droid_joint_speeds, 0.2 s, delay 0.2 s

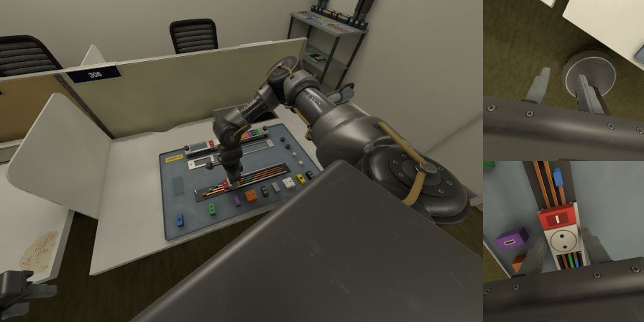R joints 87 30 -122 111 -59 -14 -86, 435 -230 46, 0 0 -100, 96 -28 0, 56. L joints 118 55 -129 139 -68 -1 169, 360 350 207, 0 0 -100, 0 -100 0, 42. Torso joints 740. Base. Head -36 53. Camera 110 -44 687, 49 -36 -80, -59 -81 0

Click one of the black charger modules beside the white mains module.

[0.12, 0.02, 0.04, 0.13, -0.09, 0.06, 0.11, 0.49, 0.01, 0.01, 0.00, 0.02, 0.00, -0.01, 0.00, 0.62, 0.000, 0.000, 0.000, 0.00, 0.00, 0.00]
